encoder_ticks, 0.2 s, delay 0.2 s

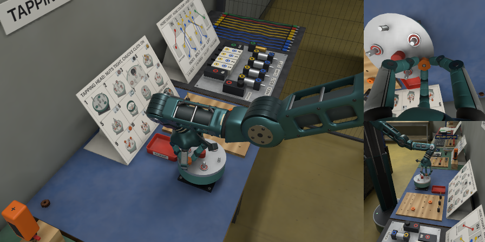R joints -45 45 41 -31 -113 -51, 455 299 97, 0 -1 -100, -1 100 -1, 24, tips 0 -21 151, 17 10 151, -17 10 151. Torso joints 828. Base. Camera -139 527 846, 69 -25 -68, -34 -94 -1
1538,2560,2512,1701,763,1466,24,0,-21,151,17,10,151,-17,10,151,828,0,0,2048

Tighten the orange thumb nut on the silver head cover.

1513,2424,2774,1589,924,1024,26,0,-22,151,18,10,151,-17,10,151,828,0,0,2048
